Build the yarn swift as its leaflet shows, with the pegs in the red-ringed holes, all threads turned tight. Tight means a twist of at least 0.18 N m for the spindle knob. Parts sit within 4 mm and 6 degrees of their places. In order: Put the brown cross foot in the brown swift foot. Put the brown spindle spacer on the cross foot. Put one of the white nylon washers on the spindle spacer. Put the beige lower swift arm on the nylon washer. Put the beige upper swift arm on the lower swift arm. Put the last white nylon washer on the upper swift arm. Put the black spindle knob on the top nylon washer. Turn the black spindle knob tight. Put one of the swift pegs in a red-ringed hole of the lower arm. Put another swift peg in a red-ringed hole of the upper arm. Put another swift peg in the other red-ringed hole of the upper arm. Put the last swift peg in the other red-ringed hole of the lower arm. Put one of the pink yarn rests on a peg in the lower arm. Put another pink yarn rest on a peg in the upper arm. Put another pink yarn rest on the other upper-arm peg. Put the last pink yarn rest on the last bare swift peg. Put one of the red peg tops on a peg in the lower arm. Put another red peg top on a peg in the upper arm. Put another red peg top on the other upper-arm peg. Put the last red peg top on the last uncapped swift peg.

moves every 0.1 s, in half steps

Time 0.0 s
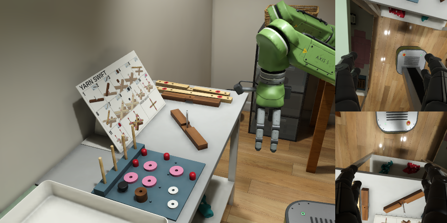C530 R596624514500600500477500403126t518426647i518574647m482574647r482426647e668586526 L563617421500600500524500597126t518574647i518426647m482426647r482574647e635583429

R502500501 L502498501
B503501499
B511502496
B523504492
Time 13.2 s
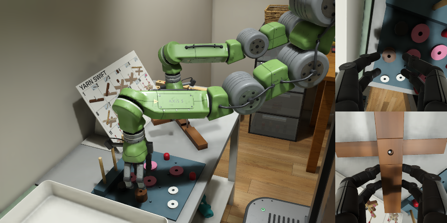C530 R503654511503600500534499406033t518476646i518525646m482525646r482476646e578588524 L474656421500600500517500598041t518529647i518471646m482471646r482529646e550594434

R502498505
R501498504
R499502502
R500512500
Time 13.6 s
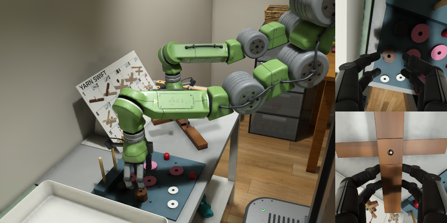C530 R503654512502600500534499406033t518476646i518525646m482525646r482476646e577588525 L474656421500600500517500598041t518529647i518471646m482471646r482529646e550594434

R503524499
R504540499
R504552499
R504548501
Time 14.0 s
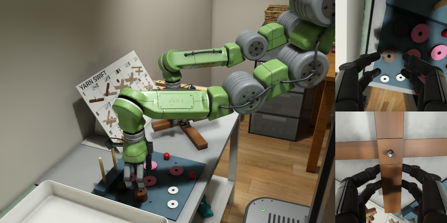C530 R502661512503600500534499406033t518476646i518525646m482525646r482476646e577590524 L474656420500600500517500598041t518529647i518471646m482471646r482529646e550594434

R504536501
R502516501
hold
hold
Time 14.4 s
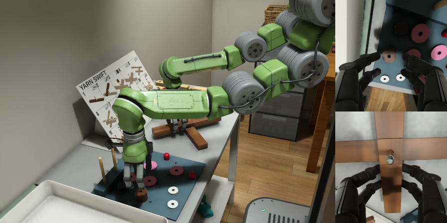C530 R502668512503600500534499406033t518476646i518525646m482525646r482476646e576592524 L473656421500600500517500598041t518529647i518471646m482471646r482529646e550594434

hold
R504498501
hold
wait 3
R504498501 L501510496500498500500
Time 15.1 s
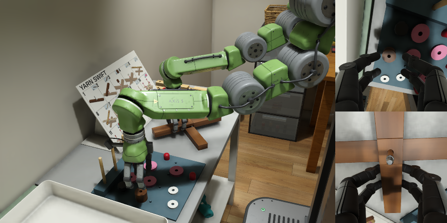C530 R503668512503600500534499406033t518476646i518525646m482525646r482476646e576592524 L473656420500600500517500598041t518529647i518471646m482471646r482529646e550594434

R504500501501500498500 L500522494
R504504501 L502530494500498500500
R502506501 L501532498
R502508501 L503536499
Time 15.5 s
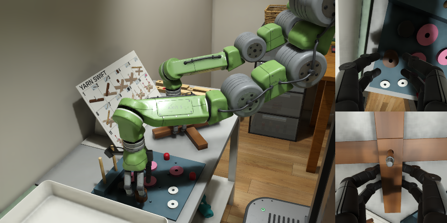C530 R503669512503600500534499406033t518476646i518525646m482525646r482476646e576592524 L473662419500600500516500599042t518529647i518471646m482471646r482529646e549595433

R504510501 L504534501
R504512501 L504528501
R504508501 L504522501
L502510501
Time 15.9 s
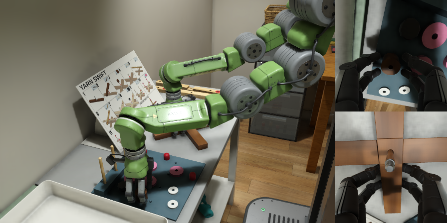C530 R503672512503600500534499406033t518476646i518525646m482525646r482476646e575592524 L473669419500600500516500599042t518529647i518471646m482471646r482529646e549597433

L502502501
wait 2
Rt500524489i500464483m500464483r500534484 Lt500497500i500502500m500502500r500498500
Rt500509497i500487496m500487496r500513496 Lt500491500i500508500m500508500r500492500
Rt500499500i500500501m500500501r500500501 Lt500488500i500511500m500511500r500488500
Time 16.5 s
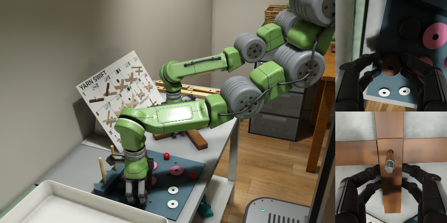C530 R503672512503600500534499406033t518476646i518525646m482525646r482476646e576592524 L473669419500600500516500599039t518527647i518472646m482472646r482528646e549597433

Rt500499500i500501500m500501500r500499500 Lt500488500i500511500m500511500r500488500
Rt500499500i500501500m500501500r500499500 Lt500495500i500511500m500511500r500489500
Rt500498499i500501499m500501499r500499499 Lt500495500i500505500m500505500r500495500
Rt500495500i500505500m500505500r500494500 Lt500498500i500501500m500501500r500499500
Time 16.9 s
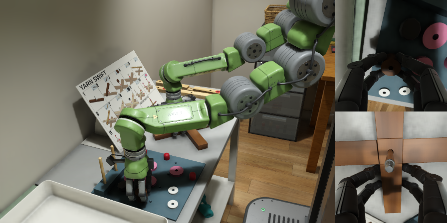C530 R503672512503600500534499406039t518473646i518528647m482528646r482473646e575592524 L473669419500600500516500599016t518516647i518484647m482484647r482516647e549597433

Rt500493501i500507500m500507500r500492500 Lt500486494i500516493m500516493r500483492
R502500501i500505500m500505500 Lt500477488i500531483m500531483r500468482
Lt500476486i500534480m500534480r500466480
Lt499480489i500531483m500531483r500470483
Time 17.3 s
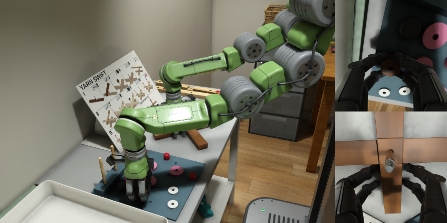C530 R503672512504600500534499406051t518466647i518534646m482534646r482466646e575592524 L473669419500600500516500599008t520510645i518486645m482486645r482513645e549597433

Lt498482490i500530484m500529484r500471484
R504500501 Lm500530484r500470483
R504498501 Lt498481490i500530483m500530483
hold
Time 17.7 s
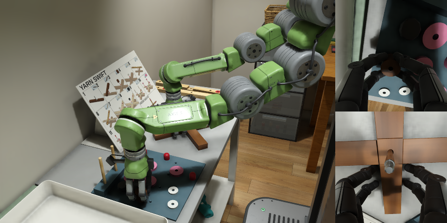C530 R503672512504600500534499406051t518466647i518534646m482534646r482466646e575592524 L473669419500600500516500599008t520510645i518486645m482486645r482513645e549597433

R502496501
R504492501
R504476501
R502460505499502502500
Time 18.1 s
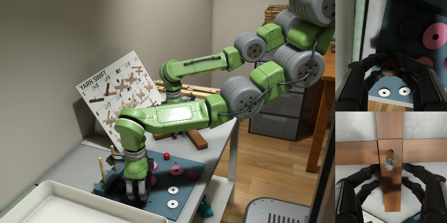C530 R503670512503600500534499406051t518466647i518534646m482534646r482466646e576592524 L473669419500600500516500599008t520510645i518486645m482486645r482513645e549597433

R502456518500512500500
R501458532500522500500
R499468538500530500500
R502482537500536500500
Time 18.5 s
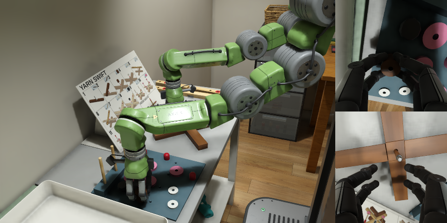C530 R502662517503600500520499402051t518466647i518534646m482534646r482466646e577590527 L473669419500600500516500599008t520510645i518486645m482486645r482513645e549597433

R501490534501538498500
R503494535501540498500 L504496501
R501492534500540500500 L508482507t498482491i501530483m501530483r501469483
R503494533500538500500 L514468515
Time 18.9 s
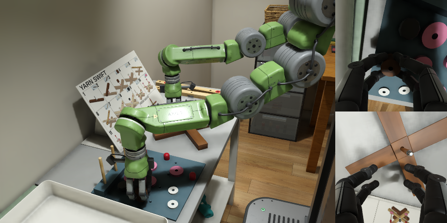C530 R502660523503600499495499400051t518466647i518534646m482534646r482466646e577589530 L473669419500600500516500599008t520510645i518486645m482486645r482513645e550597433

R501494532500538500500 L530458536500504500500i501530483m501530483r501470483
R501496534500538500500 L546454556500510500500i501530483m501530483r501470483
R503496535500538500500 L556452569500514500500i501529484m501530484r501470484
R503496535500538500500 L561452574500516500500i501529484m501529484r501470484e554504527
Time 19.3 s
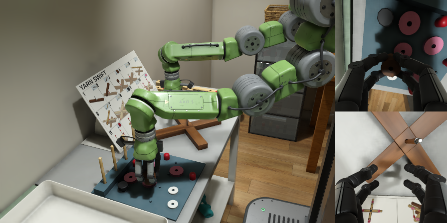C530 R502660530503600498467499406051t518466647i518534646m482534646r482466646e577588533 L480660428499600500521500598008t520510645i518486645m482486645r482513645e559598438

R503496535500538500500e497500514 L562452577501516498500i501529484m501529484r501471484e553504525
R501496532500538500500 L562454577501516498500i502529484m502529484r502471484
R503498533500538500500 L561458581501516498500t497482491i502529484m502529484r502471484
R505498534500538500500 L557458584501518498500i502529484m502529484r502471484
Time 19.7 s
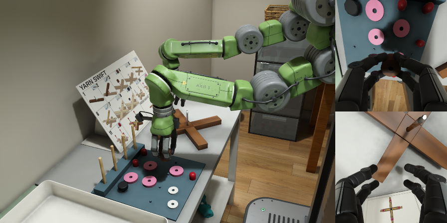C530 R502659538503600497439499421051t518466647i518534646m482534646r482466646e577588536 L494649446499600499533501594008t520511645i518486645m482486645r482513645e572598443

R507498534500538500500 L554460589501518496500i502529484m502529484r502471484
R506496532502538501500 L550464592501518496500t498482491i502529484m502529484r502471484
R508498532502538501500 L545470594501516498500i502529484m502529484r502471484
R510498533500538500500 L539474599501516498500i502529484m502529484r502471484e509490518
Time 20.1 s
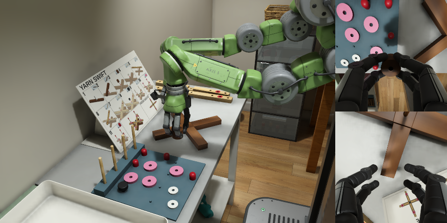C530 R503659544502600497421500439051t518466647i518534646m482534646r482466646e578587539 L503642463499600499544501590008t519511645i518486645m482486645r482513645e578594446

R512498532500538500500 L532478602501518498500i502529484m502529484r502471484
R512496532500538500500 L527482605503518499500i502529484m502529484r502471484
R512496532500538500500 L522486605503516499500i502528484m502529484r502471484
R513498530501536498500 L518490600503516499500i502528484m502529484r502471484
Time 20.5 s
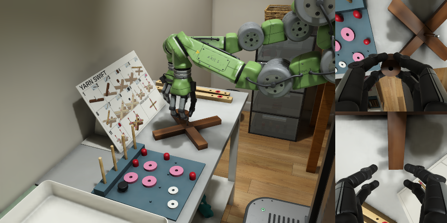C530 R505659552501600496406500467051t518466647i518534646m482534646r482466646e580587542 L510638487500600499556501583008t519511645i518486645m482486645r482513645e577591451

R509498518500522500500 L512494563t498483491i502528484m502529484r502471484
L505498521i502528484m502529484r502471484
Lt498482491i502529484m502529484r502471484
Li502529484m502529484r502471484
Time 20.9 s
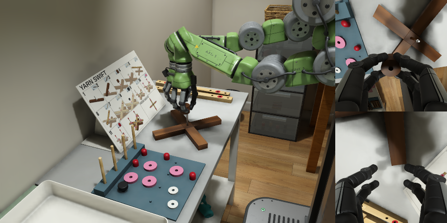C530 R506659555501600496403500476051t518466647i518534646m482534646r482466646e581587543 L511637495500600500559500580008t519511645i518487645m482486645r482513645e575590454

Li502529484m502529484r502470484
Li502529484m502529484r502471484
R500498500 Li502529484m502529484r502471484
R501498498 L501500498i503529484m502529484r502471484
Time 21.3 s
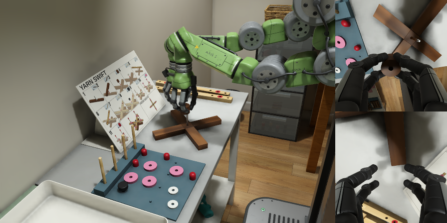C530 R506658554501600496403500476051t518466647i518534646m482534646r482466646e581587543 L511637495500600500559500581008t519511645i518487645m482486645r482513645e575590454

Li503529484m503529484r503471484
Li503529484m503529484r503471484
Li503529484m503529484r503471484
Li503529484m503529484r503471484
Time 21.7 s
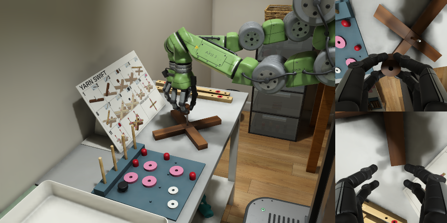C530 R506658554501600496403500476051t518466647i518534646m482534646r482466646e581587543 L511638495500600500559500581008t519511645i518487645m482486645r482513645e575590454

R504498506500510500500 L505498523499504502500i503529484m503529484r503471484
R510498519501524498500 L511500565499510502500t497483491i503528484m503529484r503471484e481500531
R515498529501534498500 L512504591500514500500i503528484m503529484r503471484e473498546
R517498531500538500500e504498508 L512510591500514500500i503529484m503529484r503471484e475500546
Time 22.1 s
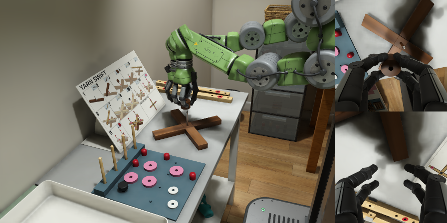C530 R507658557501600496400501491051t518466647i518534646m482534646r482466646e582587544 L513638506500600500564500577008t519511645i518487645m482486645r482513645e572590459

R517496529500540500500e513500511 L510516569t498482491i503529484m503529483r503470483e487498525
R522498527500538500500e506500506 L508522539502504501500i503529484m503530483r503470483e491508520
R521496524502538501500e514500509 L505516515i503529484m503530483r503470483
R524498523501538498500e514500509 L504508501i503529484m503530483r503470483
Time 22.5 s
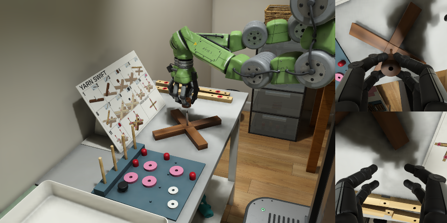C530 R512658564500600496403501523051t518466647i518534646m482534646r482466646e585587546 L514642516500600500567500574008t519511645i518487645m482486645r482513645e570591464

R521496524501538498500e512500508 Li503529484m503530483r503470483
R521496524500538500500 Li503529484m503530483r503470483
R523498525500538500500 Lt497482491i503529484m503530483r503470483
R523498525501538498500 Li503529484m503530483r503470483
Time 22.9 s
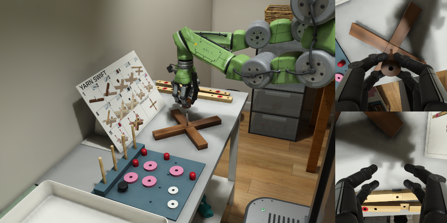C530 R516658570499600496413502549051t518466647i518534646m482534646r482466646e589587547 L514643516500600500567500574008t519511645i518487645m482486645r482513645e570591464

R523498525501538498500 Li503529484m503529483r503470483
R521496524503538499500 Li503529484m503529483r503470483
R521498524503538499500 Li503529484m503529483r503470483
R520496526500538500500 Li503529484m503529483r503470483
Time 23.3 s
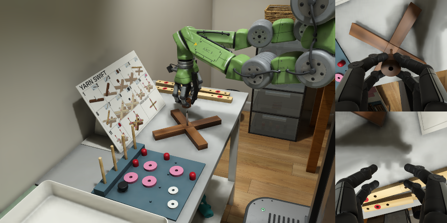C530 R520657576499600497431502572051t518466647i518534646m482534646r482466646e592586549 L514643516500600500567500574008t519511645i518487645m482486645r482513645e570591464

R520496526500538500500 Li503529484m503529483r503470483
R519496526501538498500 Li503529484m503529483r503470483
R519498526501538498500 Li503529484m503530483r503470483
R519498526501538498500 Li503529484m503530483r503470483
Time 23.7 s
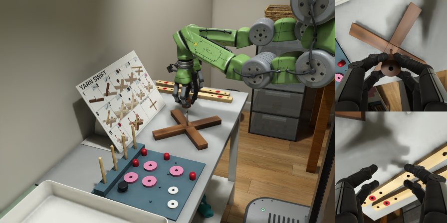C530 R524657581499600497454502589051t518466647i518534646m482534646r482466646e594586550 L514643516500600500567500574008t519511645i518487645m482486645r482513645e570591464

R520498526503538499500 Li503529484m503530483r503470483
R518496527502538501500 Li504529484m504529483r503470483
R518496527502538501500 Li504529484m504529483r504470483
R516496527501538498500 Li504529484m504529483r504470483
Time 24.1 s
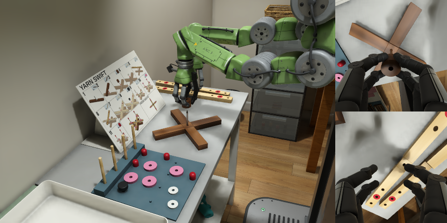C530 R528657587499600498481502598051t518466647i518534646m482534646r482466646e596585552 L514642516500600500567500574008t519511645i518487645m482486645r482513645e570591464

R516498527501538498500 Li504529484m504529483r504470483
R516498527501538498500 Li504529484m504530483r504470483
R516498527503538499500 Li504529484m504530483r504470483
R515496529502538501500 Li504529484m504530483r504470483
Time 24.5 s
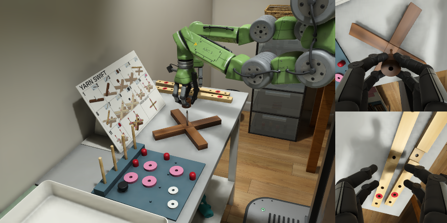C530 R530656593500600499506501600051t518466647i518534646m482534646r482466646e596584554 L514643516500600500567500574008t519511645i518487645m482486645r482513645e570591464

R515496529500538500500 Li504529484m504529483r504470483
R515496529501538498500 Li504529484m504529483r504470483
R515496531503538499500e497498514 Li504529484m504529483r504470483
R515496535503538499500e499500515 Li504529484m504530483r504470483
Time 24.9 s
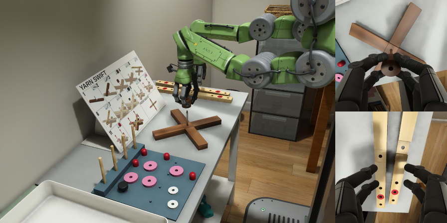C530 R534656601500600499537501593051t518466647i518534646m482534646r482466646e597583557 L514643516500600500567500574008t519511645i518487645m482486645r482513645e570591464

R516496538502530501500e498498518 Li504529484m504530483r504470483
R515496535500518500500e498496518 Li504529484m504530483r504470483
R511496523500508500500 Li504529484m504530483r504470483
Li504529484m504529483r504470483
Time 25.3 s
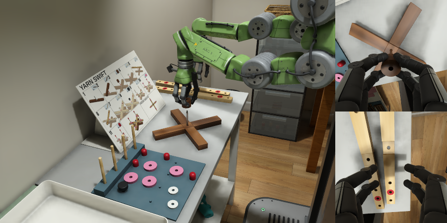C530 R536656607500600499548501588051t518466647i518534646m482534646r482466646e597582560 L514643516500600500567500574008t519511645i518487645m482486645r482513645e570591464

Li504529484m504529483r504470483
Li504529484m504529483r504470483
Li504529484m504530483r504470483
Li504529484m504530483r504470483
Li504529484m504530483r504470483
Li504529484m504530483r504470483
Li504529484m504530483r504470483
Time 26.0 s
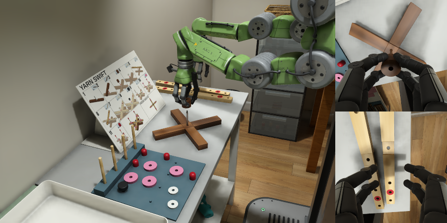C530 R536656607500600500548500588051t518466647i518534646m482534646r482466646e597582560 L514643516500600500567500574008t519511645i518487645m482486645r482513645e570591464

Li504529484m504530483r504470483
Li504529484m504530483r504470483
Li504528484m504530483r504470483
Li504528484m504530483r504470483
L503508497t497483491i504528484m504530483r504470483
L506520496i504529484m504530483r504470483
L505522498i504529484m504530483r504470483
L503516497t497482491i504529484m504530483r504470482
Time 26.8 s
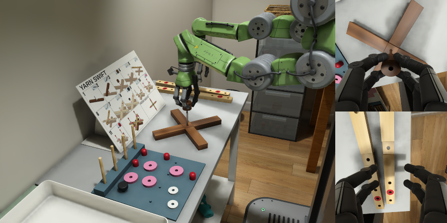C530 R536656607500600500548500588051t518466647i518534646m482534646r482466646e597582560 L514646516500600500567500574008t519511645i518487645m482486645r482513645e571593464

L501512498i504529484m504530483r504469482
L501514498i504529484m504530483r504469482
L501514498i505529484m504530483r504469482
L501518496i505529484m504530483r504470482
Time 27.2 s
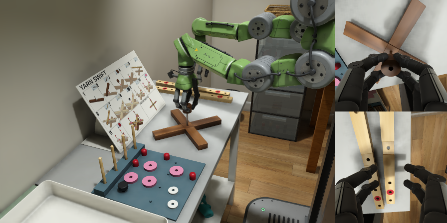C530 R536656607500600500548500588051t518466647i518534646m482534646r482466646e597582560 L514649516500600500567500574008t519511645i518487645m482486645r482513645e571594464

L501530496i505529484m505530483r504470482
L501542498i505529484m505530483r505470482
L501552498i505529484m505530483r505470483
L503554499i505529484m505530483r505470482
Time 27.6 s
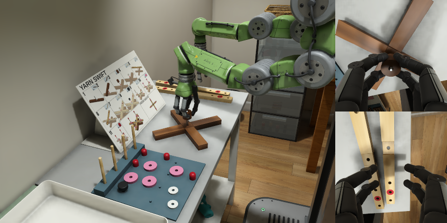C530 R536656607500600500548500588051t518466647i518534646m482534646r482466646e597582560 L514658516500600500567500574008t519511645i518487645m482486645r482513645e571597463

L503546499i505529484m505530483r505470482
L501532498i505529484m505530483r505470482
L501516496i505529484m505530483r505470482
Li505529484m505530483r505470482
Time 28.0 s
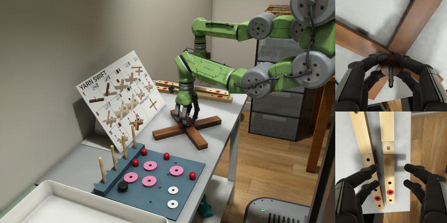C530 R536656607500600500548500588051t518466647i518534646m482534646r482466646e597582560 L514665516500600500567500574008t519511645i518487645m482486645r482513645e571599463

Li505529484m505530483r505470482
L503498499i505529484m505530483r505470482
Lt498486494i503522489m503524488r503476488
Lt499495498i501508497m501509497r501491497
L501500498t500501500i500499500m500499500r500501500
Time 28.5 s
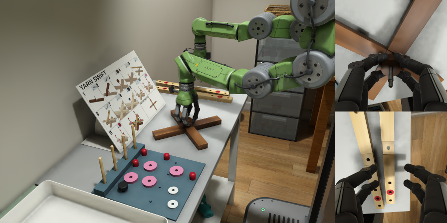C530 R536656607500600500548500588051t518466647i518534646m482534646r482466646e597582560 L514665516500600500567500574009t519511646i518487645m482486645r482513645e571600463

Lt500501500i500499500m500499500r500501500
Lt500502500i500499500m500499500r500501500
L501498498t499502500i500498500m500498500r500502500
L501494498t499507500i500495500m500495500r500505500
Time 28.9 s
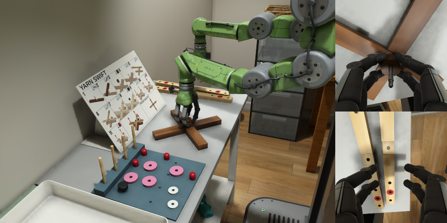C530 R536656607500600500548500588051t518466647i518534646m482534646r482466646e597582560 L514665516500600500567500574015t519514646i518484646m482483646r482516646e571599463

L503476499t499511500i500490500m500490500r500510500
L501454496t500511500i500490500m500490500
L498428493500494500500t500506501i500495501m500495501r500505501
L493412485500486500500t500501501m500499501
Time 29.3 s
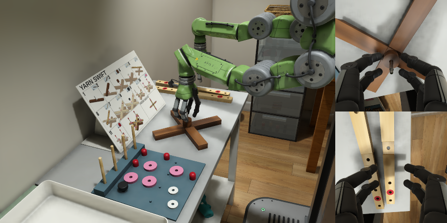C530 R536656607500600500548500588051t518466647i518534646m482534646r482466646e597582560 L514656515499600500566500575036t519526646i518474646m482474646r482525646e571597463

L477414462500478500500e487468495
L460428439499474497500t500499500e481474487
L448460420499472497500m500501500e479486482
L441492407500470500500
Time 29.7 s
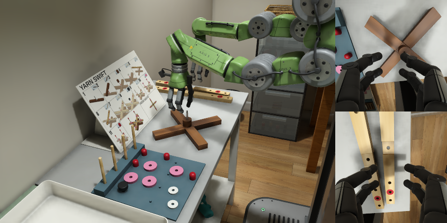C530 R536656607500600500548500588051t518466647i518534646m482534646r482466646e597581560 L507642504500600500552500586034t519525647i518475647m482474647r482525647e569591460

L449514399500470500500
R501498496 L459518394498470499500
L475522391497470501500
L489522388499470502500
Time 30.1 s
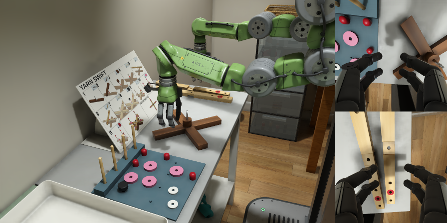C530 R536656607500600500548500588051t518466647i518534646m482534646r482466646e597581560 L497646482501600500531500595034t519525647i518475647m482475647r482525647e568593453

L505522389499470502500
L516520389497470501500e531520466
L518520390498470499500e530520470
Re497500501 L514522388500470500500e522516474
